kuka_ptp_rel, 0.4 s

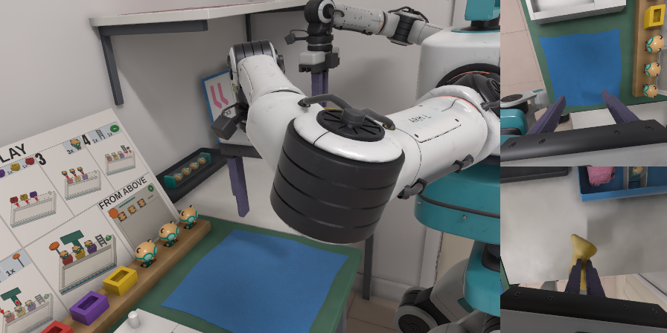R joints 102 35 -83 99 -78 102 -109, 448 -142 160, 0 1 -100, -9 -100 -1, 11. L joints 137 82 -122 130 -73 93 -33, 318 320 117, 1 -8 -100, 99 16 0, 90. Torso joints 271. Base. Camera -12 794 459, 56 -73 -40, -81 -58 -8

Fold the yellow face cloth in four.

R: PTP_REL {A1 -0.10, A2 -0.14, A3 0.42, A4 -0.25, A5 -0.06, A6 0.40, A7 -0.04}
R: GRIP(6.6)
